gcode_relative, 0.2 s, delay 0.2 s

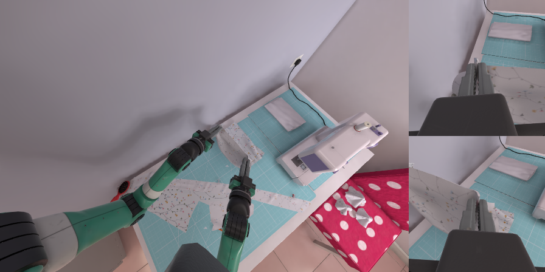R 431 -38 329, 86 23 -45, 21 -97 -11, 4. L 482 138 336, 89 -7 -45, -5 -100 4, 4. Base. Camera 244 34 890, 29 22 -93, 61 -79 0

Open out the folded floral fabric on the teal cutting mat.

T1 G91 G1 X0.0 Y0.0 Z0.0 A0.0 B0.0 C0.0 S5.5
T2 G91 G1 X0.0 Y0.0 Z0.0 A0.0 B0.0 C0.0 S5.5
M100 (base) -6.9 1.4 -0.1
